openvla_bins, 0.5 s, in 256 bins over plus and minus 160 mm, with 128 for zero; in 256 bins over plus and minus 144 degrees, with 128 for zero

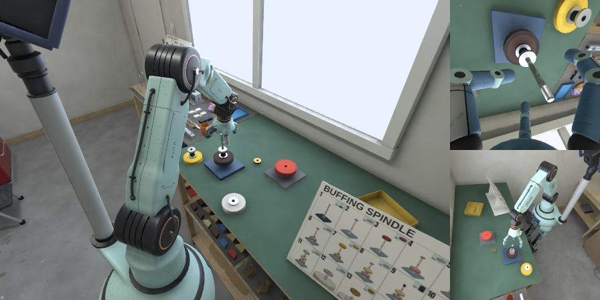R -7 -45 1100, -3 56 83, -24 -81 54, 94, tips 0 -24 133, 61 35 146, -61 36 146. Base. Camera 824, -6 -79 -61

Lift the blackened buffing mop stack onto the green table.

132 180 167 128 128 128 168 128 128 128 128 128 128 128 128 128 128 128 128
